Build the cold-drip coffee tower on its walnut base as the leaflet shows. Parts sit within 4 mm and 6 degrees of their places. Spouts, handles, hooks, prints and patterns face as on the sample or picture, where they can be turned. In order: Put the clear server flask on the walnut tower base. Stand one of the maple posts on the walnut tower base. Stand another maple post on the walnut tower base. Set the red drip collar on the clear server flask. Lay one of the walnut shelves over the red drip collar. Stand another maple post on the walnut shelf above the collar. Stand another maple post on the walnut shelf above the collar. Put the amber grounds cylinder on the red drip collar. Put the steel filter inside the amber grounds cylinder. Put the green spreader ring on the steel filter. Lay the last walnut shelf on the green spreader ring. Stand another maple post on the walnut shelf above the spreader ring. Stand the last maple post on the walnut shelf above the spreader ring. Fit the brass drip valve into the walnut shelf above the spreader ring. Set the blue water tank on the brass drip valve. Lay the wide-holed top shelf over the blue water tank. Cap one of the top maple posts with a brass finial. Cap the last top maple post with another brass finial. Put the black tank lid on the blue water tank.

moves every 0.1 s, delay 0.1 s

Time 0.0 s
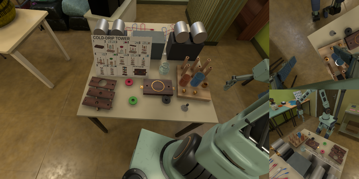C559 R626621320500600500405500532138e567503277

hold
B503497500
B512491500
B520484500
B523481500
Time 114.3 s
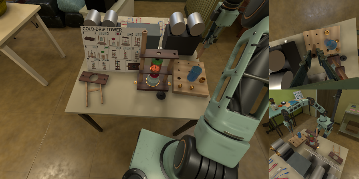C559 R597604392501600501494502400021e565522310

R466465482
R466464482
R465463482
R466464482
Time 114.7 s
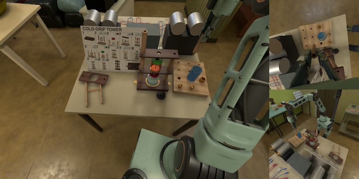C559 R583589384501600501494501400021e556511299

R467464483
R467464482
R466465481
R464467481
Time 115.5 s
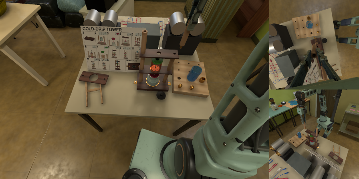C559 R552567368501600501494501400021e544500280

R490511495
R498507498
hold
R500500500
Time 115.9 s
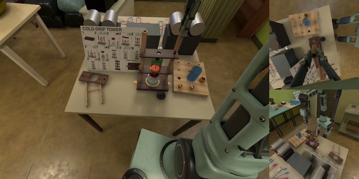C559 R550570366500600501494501400021e544499278

hold
hold
hold
R500502501
R500504501
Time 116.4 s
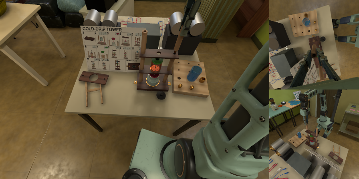C559 R550571366500600501494501400021e544499278

R501506500
R501506500
R500507500
R500508500
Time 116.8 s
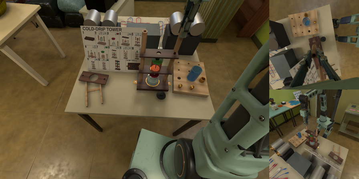C559 R550574366500600501494501400021e544499279

R500509500
R500509500
R500511500
R500514500
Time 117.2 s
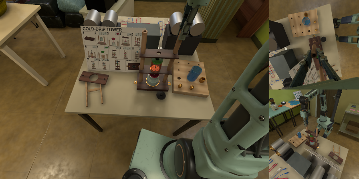C559 R550576367501600502494502400021e544499279

R500515500
R500517500
hold
hold
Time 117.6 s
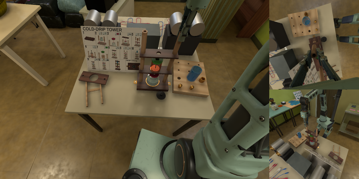C559 R550578367501600502494502400021e544499279

hold
R500507500
R500501500499500501513
R500500500
hold
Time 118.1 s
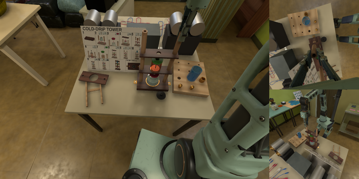C559 R550577366500600501494501400026e544499278

hold
R500499500
R500494500
R500487500
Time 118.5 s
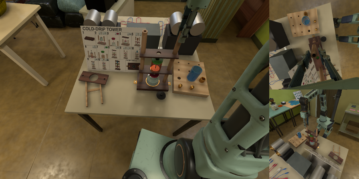C559 R550577366500600501494501400035e544499278

R500479500
R502476500
R513479500
R526488499
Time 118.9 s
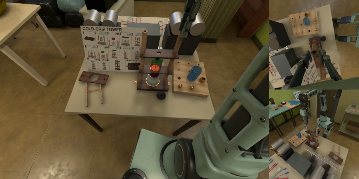C559 R550568366500600501494501400035e544499278

R538503499
R541519499
R538532499
R533539499500500499517
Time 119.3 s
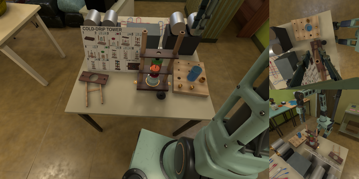C559 R566572366499600501494501400035e548500280

R531542500
R530543500
R531542500
R532543500
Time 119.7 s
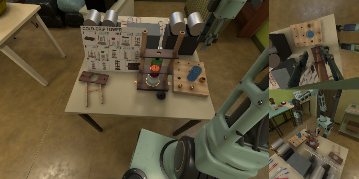C559 R580590366500600501494501400052e553503285

R532542501
R532542500
R531541500
R530541500
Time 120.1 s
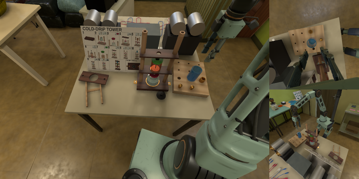C559 R594609366500600501494501400052e560508292

R529542501
R527544501500500499500e516518521
R524546500e515520521
R520547501
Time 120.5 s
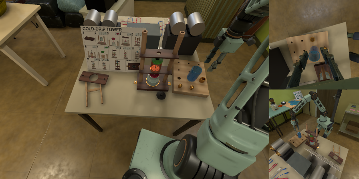C559 R606628366500600500494500400052e568516301

R515545500
R509540500
R504530500
R502518500
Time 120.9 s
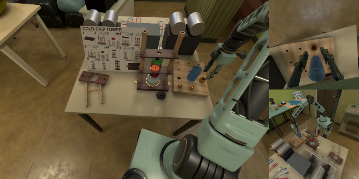C559 R612644366500600500494500400052e573523306

R500507500
hold
hold
R500500500
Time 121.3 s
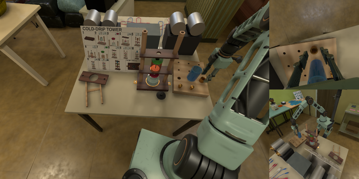C559 R612649366501600501494501400052e575525308

R500501500
R500504500
R500507501
R500513501
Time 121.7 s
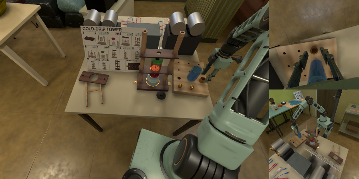C559 R612650366501600501494501400052e575525308

R500517500
R500516500
R500510500500500500460
R500505500500500500460
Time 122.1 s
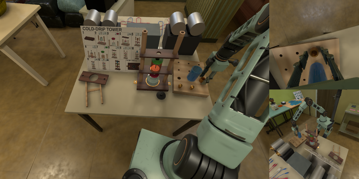C559 R612656366501600501494501400052e576528310

R500502500500500500460
R500501500500500500460
R500500500500500500490
R500500500500500500490
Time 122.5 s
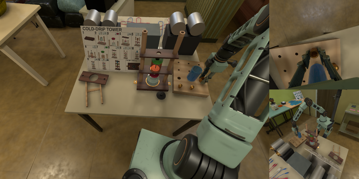C559 R612658366501600500494500400033e577529311

R500500500500500500490
hold
hold
R500493500
R500484500
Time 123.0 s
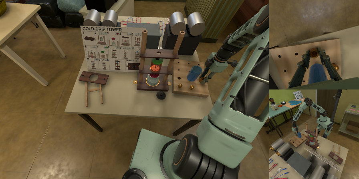C559 R612657366501600500494500400033e576529310

R499470500
R498458501
R494449503
R488447505e482478486
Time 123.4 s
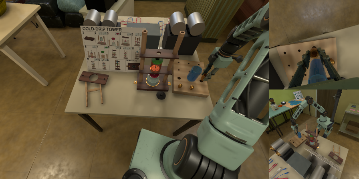C559 R611643367501600501494501400033e572521304

R481448507e479480487
R475451509
R469456512
R464459515
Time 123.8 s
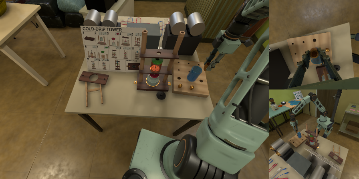C559 R603621370501600501494501400033e564513299

R460464515
R459469515
R456472516
R454474517
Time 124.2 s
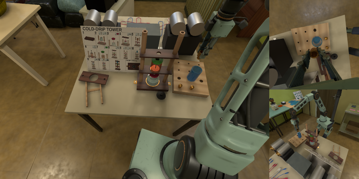C559 R585606377501600500494501400033e556510297

R452476516
R453477515
R452477514
R451476512
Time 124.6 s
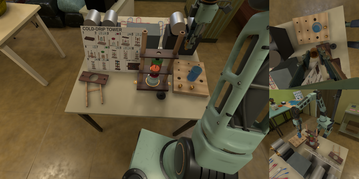C559 R564596383501600500494500400033e549509298

R451475505
R453475496
R457480481
R462488468
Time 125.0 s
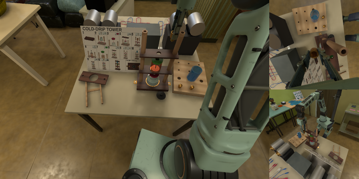C559 R543585384501600501494501400033e542506294

R469499462
R475508464
R486513476
R494512489
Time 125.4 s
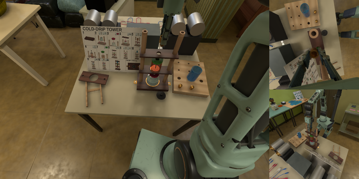C559 R531586369501600501494501400033e539500282

R498508497
hold
hold
hold
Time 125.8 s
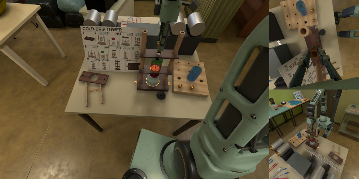C559 R530589367501600500494500400033e539500282

R501503500
R501506501
R501508501
R500509500
R500510500
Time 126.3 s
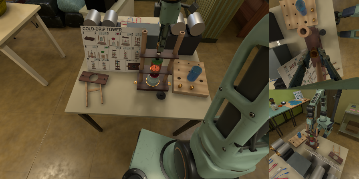C559 R530591368501600500494500400033e539501283

R500510500
R500509500
R500508500
R500507499
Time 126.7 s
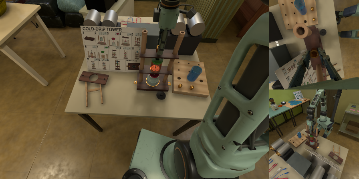C559 R530596368501600500494500400033e539501284

R500506499
R500503500
hold
hold
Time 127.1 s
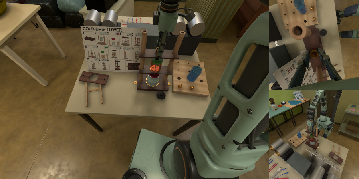C559 R530598368501600500494500400033e539501284

R500500500
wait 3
R500500500500500500513
hold
hold
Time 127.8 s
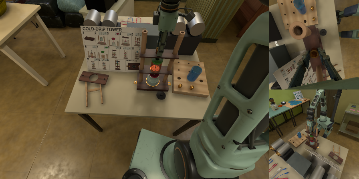C559 R530598368501600500494500400041e539501284

hold
R500498500
R500494500
R500485500
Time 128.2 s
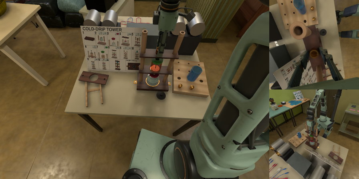C559 R530597368501600500494500400046e539501284

R501471500
R503459500
R508453500
R515452500
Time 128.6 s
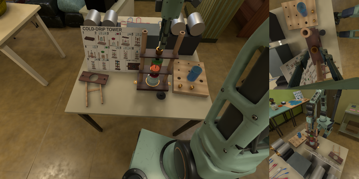C559 R532581368501600501494501400046e540500280

R525456500
R535464499500500500531
R544476497
R549490496
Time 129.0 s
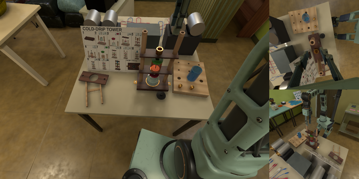C559 R546565367501600501494501400057e543499279

R547509497
R543524498
R538535499
R534540501
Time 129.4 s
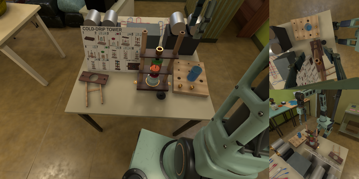C559 R564573366500600501495501400077e547500280

R531544502
R528545503
R527544503
R526544503
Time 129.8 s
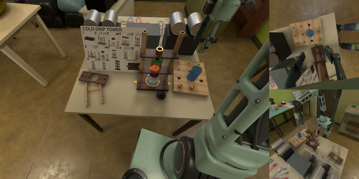C559 R577592367500600500495500400077e551503285

R525546503
R524546504
R523546504
R521546503
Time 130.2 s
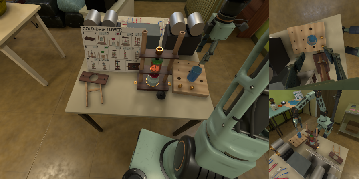C559 R588613368500600500494500400077e558508294

R516543503
R512536502e507513517
R506525501
R501515500
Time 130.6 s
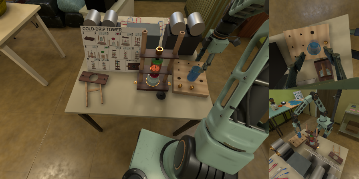C559 R593628369500600500495500400077e561513301

R500506500
hold
hold
R501503500
R501508500
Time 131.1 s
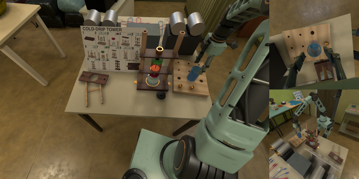C559 R593630370501600501494501400077e562514302

R501514500
R501518500
R500517500
R500512500500500500460
